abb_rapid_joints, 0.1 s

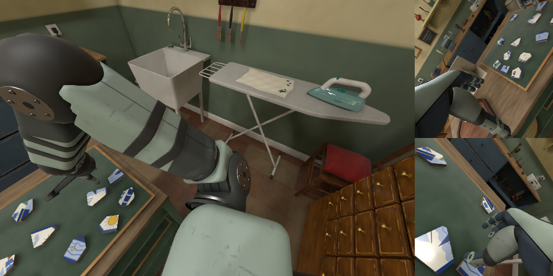R joints 143 -7 11 110 19 0 30, 544 -171 77, 0 5 -100, 92 -39 -2, 37, tips 12 6 104, 12 73 105, 5 37 62, -8 34 56. L joints 169 71 47 100 80 -29 -88, 424 376 275, 1 0 -100, -87 50 -1, 81, tips 13 10 103, 18 -89 104, 3 -90 105, -11 -90 102. Torso joints 678. Base. Head -75 50. Camera 73 -74 568, 17 -62 -77, -96 -26 0
T_ROB_R: MoveAbsJ [142.6,-6.5,10.6,110.3,19.0,0.4,30.3], vmax, fine, tool0;
T_ROB_R: g_MoveTo 36.5;
T_ROB_R: Set_thumb [12.3,5.7,104.3];
T_ROB_R: Set_index [12.1,73.0,105.4];
T_ROB_R: Set_middle [5.4,36.8,62.2];
T_ROB_R: Set_ring [-8.2,33.7,55.6];
T_ROB_L: MoveAbsJ [169.0,71.2,46.8,99.6,80.4,-29.1,-88.4], vmax, fine, tool0;
T_ROB_L: g_MoveTo 80.6;
T_ROB_L: Set_thumb [12.6,10.3,103.3];
T_ROB_L: Set_index [17.7,-89.0,104.3];
T_ROB_L: Set_middle [3.4,-89.5,105.3];
T_ROB_L: Set_ring [-10.6,-90.1,102.1];
Set_torso [678.2];
Set_base [0.0,0.0,0.0];
Set_head [-74.6,50.3];

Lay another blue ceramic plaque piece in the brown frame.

T_ROB_R: MoveAbsJ [144.4,-2.9,9.1,115.2,8.6,7.8,11.6], vmax, fine, tool0;
T_ROB_R: g_MoveTo 37.6;
T_ROB_R: Set_thumb [12.4,5.4,104.3];
T_ROB_R: Set_index [12.2,73.2,105.4];
T_ROB_R: Set_middle [5.4,36.8,62.3];
T_ROB_R: Set_ring [-8.2,33.7,55.7];
Set_base [-0.2,0.0,0.0];
